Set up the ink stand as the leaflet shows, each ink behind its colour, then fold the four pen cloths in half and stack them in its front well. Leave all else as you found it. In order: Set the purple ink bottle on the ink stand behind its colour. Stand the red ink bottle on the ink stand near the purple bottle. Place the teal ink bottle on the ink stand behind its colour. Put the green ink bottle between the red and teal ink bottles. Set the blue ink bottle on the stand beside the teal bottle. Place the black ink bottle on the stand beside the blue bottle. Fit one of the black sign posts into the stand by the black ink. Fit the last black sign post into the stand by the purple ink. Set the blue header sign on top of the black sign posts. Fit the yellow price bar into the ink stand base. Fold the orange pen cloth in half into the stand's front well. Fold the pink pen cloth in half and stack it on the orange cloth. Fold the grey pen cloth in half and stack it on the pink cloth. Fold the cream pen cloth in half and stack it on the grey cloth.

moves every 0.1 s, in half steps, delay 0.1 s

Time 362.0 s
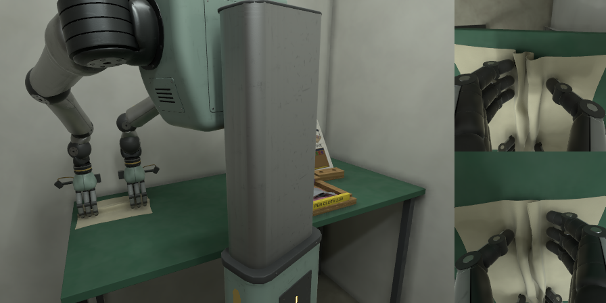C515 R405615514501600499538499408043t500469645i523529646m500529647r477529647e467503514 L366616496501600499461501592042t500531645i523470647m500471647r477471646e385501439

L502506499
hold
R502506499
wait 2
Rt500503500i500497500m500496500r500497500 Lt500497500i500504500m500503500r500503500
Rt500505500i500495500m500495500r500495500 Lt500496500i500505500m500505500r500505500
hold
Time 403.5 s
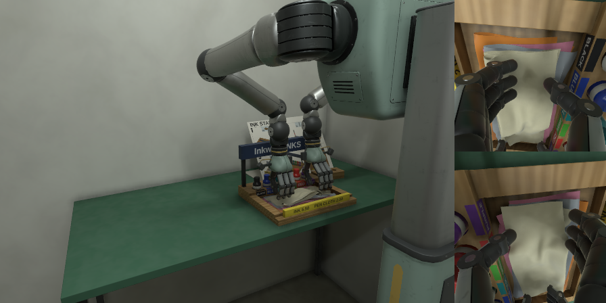C515 R583606524506599487543486411067t500471645i523556647m500556646r477556647e636492548 L545607502502600495458505590035t500527645i523475647m500474647r477474646e488491481

R503506490504500501500i500488500m500488500r500488500 L503512497
R502510493504500501500i500488500m500488500r500488500 L501512497
R501512496i500488500m500488500r500488500 L499510498
R501512497i500488500m500488500r500488500 L501508497
R501510497t500501500i500497500m500498500r500497500 L501508497
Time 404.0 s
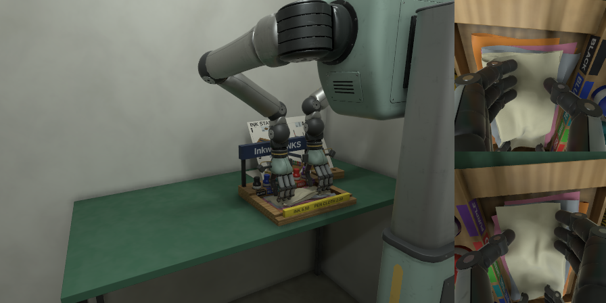C515 R583608522505599491543490410051t500470645i523539647m500539646r477539647e636494548 L545609502502600494458506590035t500527645i523475647m500474647r477474646e489493482

R499508498t500506499i500499500m500499500r500499500
Rt500501500i500499500m500499500r500499500
Rt500499500i500495500m500495500r500495500
R502502499
Ri500495500m500495500r500495500
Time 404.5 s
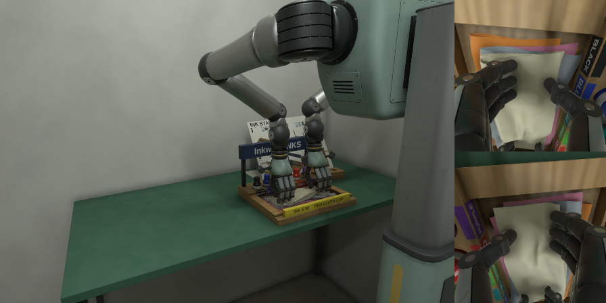C515 R583609522505599491543490410043t500472645i523533647m500533647r477533647e636495548 L545610502502600494458506590035t500527645i523475647m500474647r477474646e489494482

Rt500506499i500498499m500498499r500498499
Rt500513497i500496499m500496499r500496499
Rt500516496i500495499m500495499r500495499
Rt500510498m500497500
R499502498t500503500m500498500 L502504499
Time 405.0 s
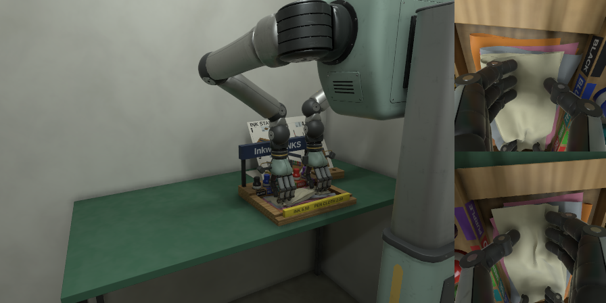C515 R583610522505599491543490410030t500480643i523527646m500527646r477527646e636495548 L545610502502600494458506590035t500527645i523475647m500474647r477474646e489494482

R501506497 L501508497
R501508497t500498502 L501510497
R501508497t500497502 L499508498
R499508498i500500501m500500501r500500501 L499506498
hold
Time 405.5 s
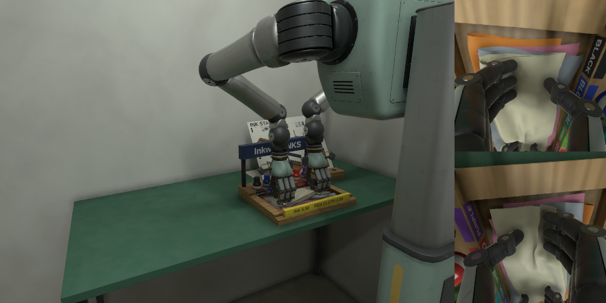C515 R583611522505599491543490410025t500482643i523525646m500525646r477525646e636495548 L545611502502600494458506590035t500527645i523475647m500474647r477474646e490495482

R501506497
hold
R501504497m500499500
hold
hold
L501506497
Lt500500501
hold
Lt500501501
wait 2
L501504496500500500500
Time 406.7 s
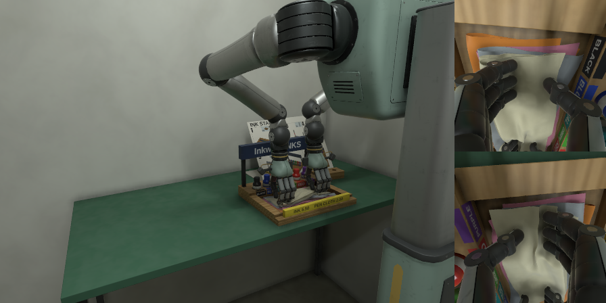C515 R583611522505600491543490410024t500482643i523525647m500524647r477525647e636496548 L545611502502600495457505590034t500527645i523475647m500474647r477474646e490495482

R501504497503500501500 L501504496502500499500
L501506497502500499500
R501504497503500501500 L501506497503500501500
L499504498
hold
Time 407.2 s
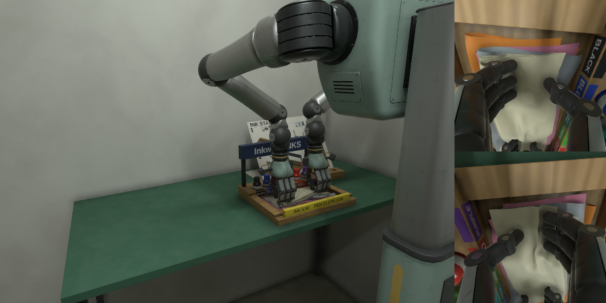C515 R583611522504600493543492410024t500482644i523525647m500524647r477525647e636496548 L545611502501600498457503590035t500527645i523475647m500474647r477474646e489495482

R499506498
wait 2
Lt500500501i500501500m500501500
R500504500501500502500t500502500i500497499m500498499r500497499 Lt500496500i500505500m500505500r500504500
R501504502503500501500t500507498i500495499m500495499r500495499 L498506501501500502500t500495500
R499506503503500501500t500512496i500492498m500492498r500492498 L497506503503500501500t500494500i500505500m500505500r500505500
R499504503503500501500t500511496i500493498r500493498 L497504503t500494500i500506500m500505500r500505500
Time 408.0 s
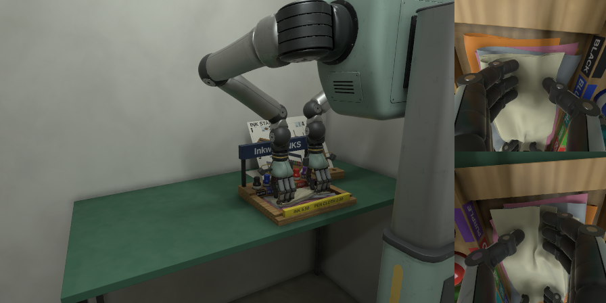C515 R583611522503600494543493410021t500484643i523523646m500523646r477523646e636496548 L545611502501600498457502590029t500525645i523477647m500478647r477477646e490495482

R498504501t500509497i500494499m500494499r500494499 L497504503t500495500m500505500r500505500
R499502503i500495499m500496499r500495499 L498504505t500495500i500506500m500505500r500505500
R499504503t500504500i500496500m500496500r500496500 L498506505t500495500i500506500m500505500r500505500
R499504503t500503500i500496500m500496500r500496500 L497506503t500495500i500506500m500505500r500505500
R500504500t500503500 L497504503t500495500i500506500m500505500r500505500
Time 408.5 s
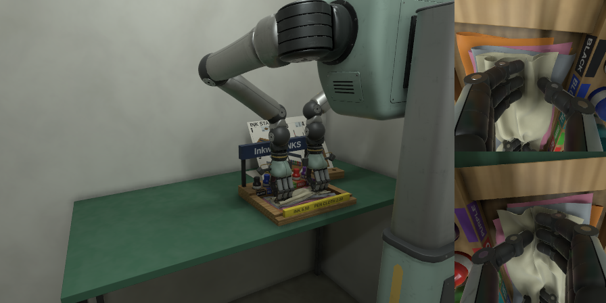C515 R583612523502600495543495410001t500496639i523515644m500515644r477515644e636496548 L544611504501600499457501590016t500518645i523484647m500484647r477483646e489495482

R500504500t500504499i500496499m500496499r500496499 L497504503t500495500i500506500m500506500r500505500
R500506500m500496499 L497506503t500495500i500506500m500506500r500505500
Rt500504499i500496500 Lt500495500i500506500m500506500r500505500
Rm500495499r500498500 L499504498t500495500i500506499m500507499r500505500
R500504500r500498500 Lt500495500i500507499m500508499r500505500
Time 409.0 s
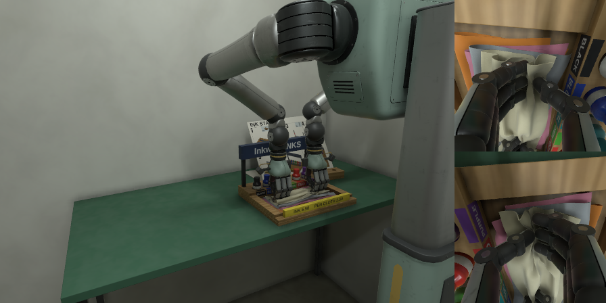C515 R583612524503600495543494410000t500497640i523511644m500514645r477511644e636496548 L543611505501600499457502590005t500512645i523491647m500489648r477490647e489495482

Rt500505498r500498500 Lt500495500i500506499m500507499r500505500
Ri500497500m500494499r500498500 Lt500499500i500505500m500507499r500505500
L499506498i500504500m500503499r500506500
Rt500505498i500497499r500498500 Lt500497499i500501500m500505498r500501500
Rt500506498m500493498 Lt500490496i500503498m500508497r500503498
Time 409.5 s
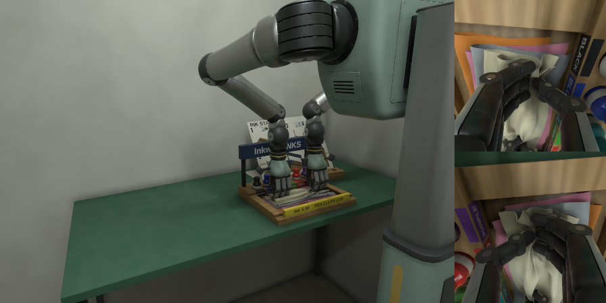C515 R582612524503600495543494410000t500498641i523510645m500514646r477509644e636496548 L544611505501600499457502590000t500511646i523498647m500493648r477496647e489494482

Lt500485494i500505497m500511496r500505497
Lt500482491i500507496m500513494r500507496
Rt500506497i500498500m500492498r500498500 Lm500513494
Lt500484492
Rt500506497
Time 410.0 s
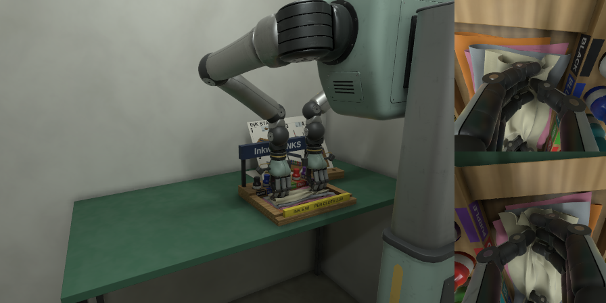C515 R582612524503600495543494410000t500498641i523508644m500514646r477508644e636496548 L544611505501600499457502590000t500508645i523504643m500491648r477501645e489494482

Ri500498500m500491498 Li500501500
R501504497t500507497
R501502497 L499502498501500502500
R501498497503500501500r500498499 L501498496
R502492495i500498499m500491497 L501492496503500501500
R504486494503500503500t500508496m500490497r500498499 L501486496
R502480495505500502500 L502482493503500501500r500502499
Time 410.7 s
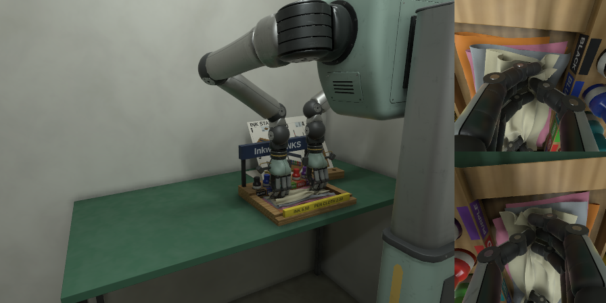C515 R583610523502600496543496410000t500499642i523506644m500514647r477506644e636495548 L544610505500600500458500591000t500508645i523505644m500491648r477501644e489494482

R502480495505500502500i500499500 L504482492
R502484493 L502486495503500501500
R502488495503500501500 L501488497
R501492497m500489496r500499500 L501492497
R501494497503500501500 L501496496
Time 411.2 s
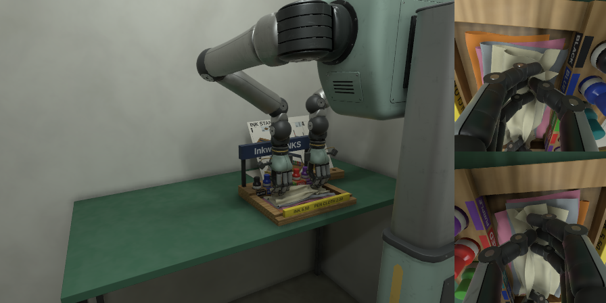C515 R583605522500600500543500410000t500500641i523505644m500515647r477506644e638493549 L544605504499600502457498590000t500507645i523505644m500491648r477501644e488491481

hold
Rr500499500
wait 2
R501498497 L501498497
R501494496i500499500 L502494495501500502500
R502490495 L502490495
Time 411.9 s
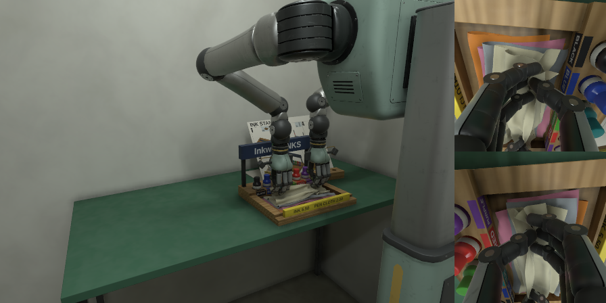C515 R583605522500600500543500410000t500500641i523504644m500514647r477505644e638492549 L544605504499600501457498590000t500507645i523505644m500491648r477501644e488490481

R504488494502502499500 L504486492
R504484492r500499500 L503482490502500499500
R505480490503500501500t500507497 L503482490
R505480490 L505480490
R505480490503500501500 L507480489501500502500
